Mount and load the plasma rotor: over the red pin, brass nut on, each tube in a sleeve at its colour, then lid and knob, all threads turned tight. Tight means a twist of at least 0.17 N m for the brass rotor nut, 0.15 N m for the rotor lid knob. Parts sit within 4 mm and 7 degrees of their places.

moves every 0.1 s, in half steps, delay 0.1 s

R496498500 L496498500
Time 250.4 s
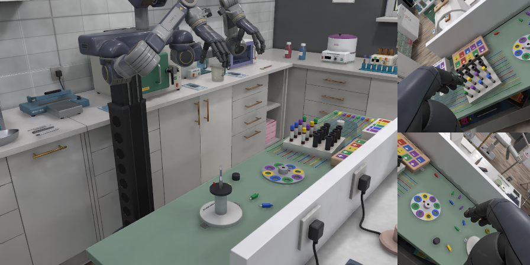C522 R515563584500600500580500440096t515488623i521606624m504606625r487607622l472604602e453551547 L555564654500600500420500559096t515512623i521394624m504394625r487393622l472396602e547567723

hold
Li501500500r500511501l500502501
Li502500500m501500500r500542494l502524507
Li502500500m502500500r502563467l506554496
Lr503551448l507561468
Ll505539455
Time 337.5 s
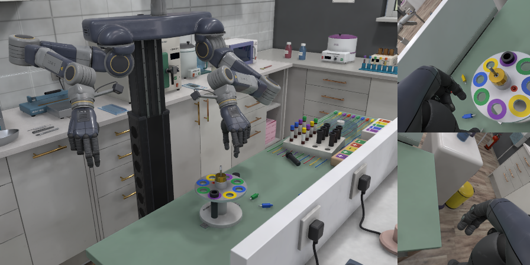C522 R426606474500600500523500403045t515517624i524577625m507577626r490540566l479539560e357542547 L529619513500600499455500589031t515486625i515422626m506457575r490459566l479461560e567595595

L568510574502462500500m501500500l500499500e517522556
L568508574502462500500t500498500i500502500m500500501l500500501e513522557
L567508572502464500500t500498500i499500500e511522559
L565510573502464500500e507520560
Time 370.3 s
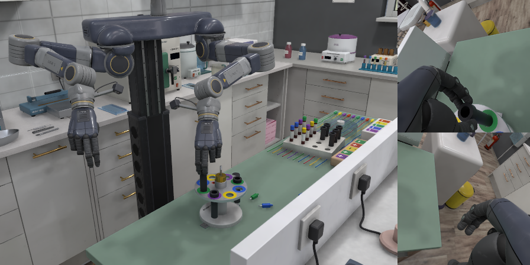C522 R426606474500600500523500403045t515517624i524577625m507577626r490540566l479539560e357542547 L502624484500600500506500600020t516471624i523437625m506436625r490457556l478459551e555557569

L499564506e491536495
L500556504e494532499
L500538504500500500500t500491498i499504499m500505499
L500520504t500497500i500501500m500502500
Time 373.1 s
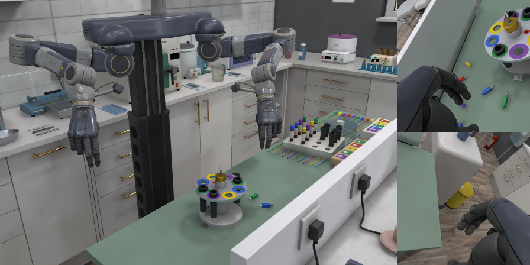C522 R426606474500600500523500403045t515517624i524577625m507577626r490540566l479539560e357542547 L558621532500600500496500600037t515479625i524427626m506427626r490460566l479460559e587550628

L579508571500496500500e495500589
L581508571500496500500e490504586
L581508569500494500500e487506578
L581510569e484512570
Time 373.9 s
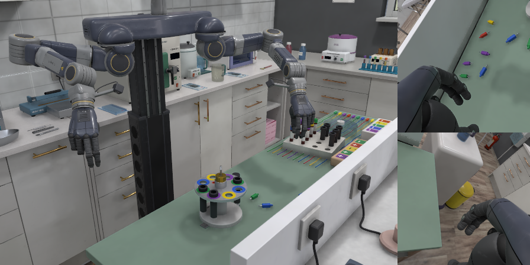C522 R426606474500600500523500403045t515517624i524577625m507577626r490540566l479539560e357541547 L594625562500600500489500599037t515479625i524427626m506427626r490460566l479460559e580557663

L581508569500496500500e479526539
L579508569500496500500e482528530
L579510569500496500500e483528524
L579510569500496500500e488526516
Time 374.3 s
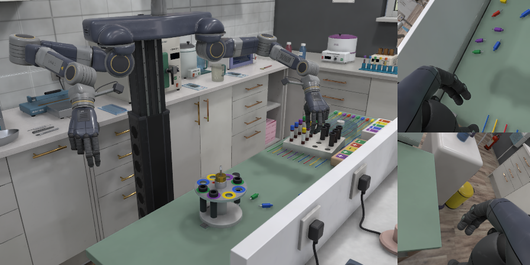C522 R426606474500600500523500403045t515517624i524577625m507577626r490540566l479539560e357542547 L612628578499600500486500599037t515479625i524427626m506427626r490460566l479460559e575563671

L581508569500496498500e491524509
L581508569502496498500e496518502
L579508569502496500500e501516494
L572514562500496500500e504522487
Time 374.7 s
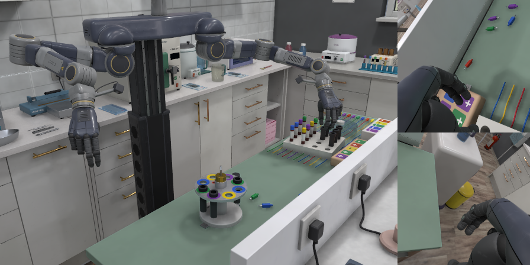C522 R426606474500600500523500403045t515517624i524577625m507577626r490540566l479539560e357542547 L631630593499600500482500598037t515479625i524427626m506427626r490460566l479460559e574567672

L559522551500496498500e506520485
L539530536
L518534518
L505526505
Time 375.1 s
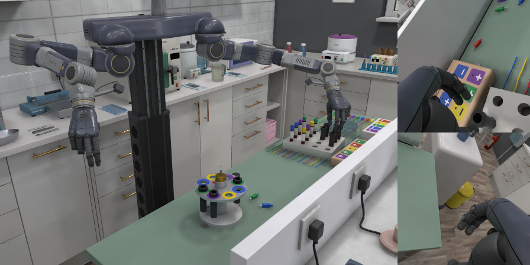C522 R426606474500600500523500403045t515517624i524577625m507577626r490540566l479539560e357542547 L640636601500600500481500598037t515479625i524427626m506427626r490460566l479460559e575573669

hold
hold
L498498502
hold
L498502502
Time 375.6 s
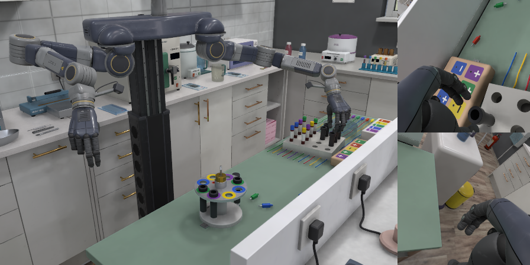C522 R426606474500600500523500403045t515517624i524577625m507577626r490540566l479539560e357542547 L641638601500600500481500598037t515479625i524427626m506427626r490460566l479460559e575573668

L498514500
L496526500t500494500i500506500m500506500
L496526500
L498520502t500494500i500506500m500506500
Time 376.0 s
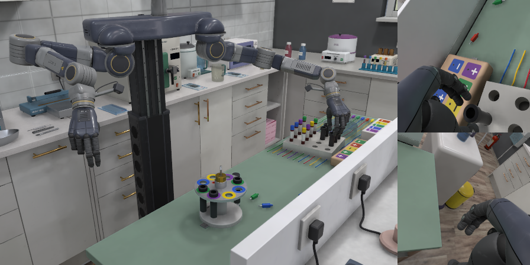C522 R426606474500600500523500403045t515517624i524577625m507577626r490540566l479539560e357542547 L640643601500600500481500598028t515475625i524432626m506432626r490460566l479460559e575576668

L498510502t500495500i500506500m500506500
L498502500t500495500i500506500m500506500
Lt500500499i500501500m500506500
Lt500495499i500502499m500501499
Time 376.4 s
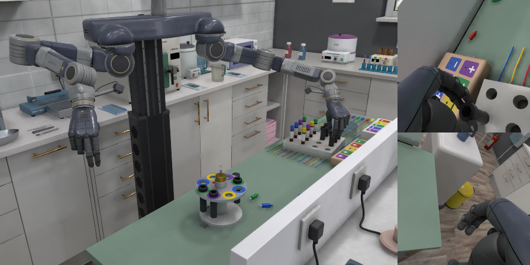C522 R426606474500600500523500403045t515517624i524577625m507577626r490540566l479539560e357542547 L640644601500600500481500598022t515473625i524436626m506437626r490460566l479460559e575577667

L498492502t501490497i499504498m500502498r500500498l500500499
L498466502t501487497i499505499m500503498r500500497l501500497e507474505
L493440495t501491498i499504499
L470440471i499505499r500500497
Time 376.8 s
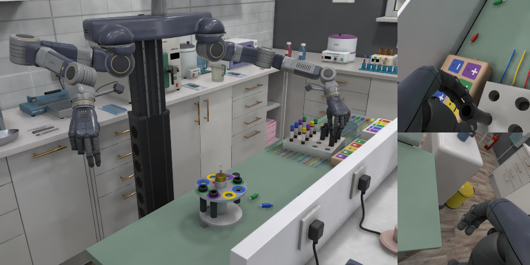C522 R426606474500600500523500403045t515517624i524577625m507577626r490540566l479539560e357542547 L640637600500600500481500598020t515471624i524435626m507436626r490460563l479460557e575572669

L445454448500502502500i499506498r500500497l500500498
L433470434500504500500t500491498l500500498e504472503
L428480426500506500500r500500497l500500498e506476497
L424484425t501490498l500499498e509478491
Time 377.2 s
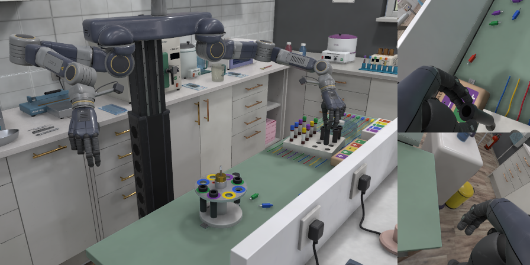C522 R426606474500600500523500403045t515517624i524577625m507577626r490540566l479539560e357542547 L627630586500600500483500599020t515472624i524436625m507437625r490460560l479460555e575567670

L424484425498504500500r500499497l500499498e514474482
L424484427498506500500m499504498l500499498e515474478
L426484426500506500500l500499498e520474467
L426484424500504500500t501489497m500505498r499499499e523472459
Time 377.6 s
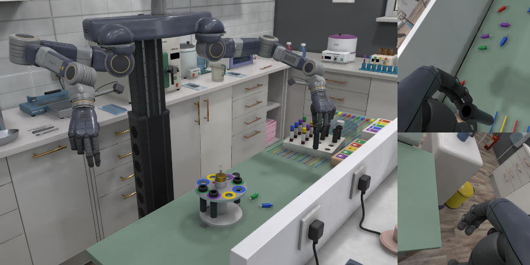C522 R426606474500600500523500403045t515517624i524577625m507577626r490540566l479539560e357542547 L610627569500600500487500599020t515472625i524436625m506437625r491459557l478459552e579560665

L426484426500504500500l500499499e524472453
L426484426498504500500i499506499r499499499e522472447
L426484426498504500500r500499499e521472441
L426484426500506500500i499507498e520474433
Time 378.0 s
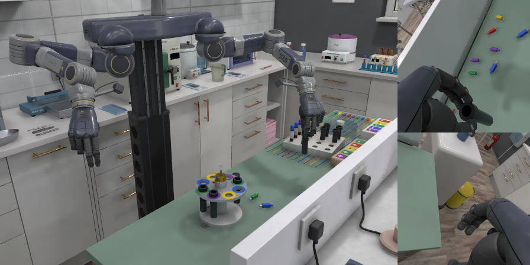C522 R426606474500600500523500403045t515517624i524577625m507577626r490540566l479539560e357542547 L594623552500600500490500600020t515471624i524435626m507437625r490458556l478458551e584554654

L426482426t501489497e517472425
L426484426498504500500t501488497r500499500e513476422
L426486426498504502500e508480418
L426484426500504502500
